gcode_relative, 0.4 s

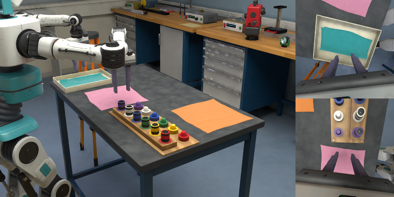R 370 -372 52, -1 -1 -100, -87 49 0, 52. L 509 48 59, 0 0 -100, -100 4 0, 51. Base. Camera -779 -1337 628, 75 53 -39, 57 -82 -2

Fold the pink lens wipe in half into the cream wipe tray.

T1 G91 G1 X21.4 Y22.7 Z-0.4 A0.0 B-0.2 C3.1 S51.9
T2 G91 G1 X0.1 Y-3.2 Z-0.1 A0.0 B0.0 C-0.5 S51.3
M100 (base) 0.0 0.0 -3.7
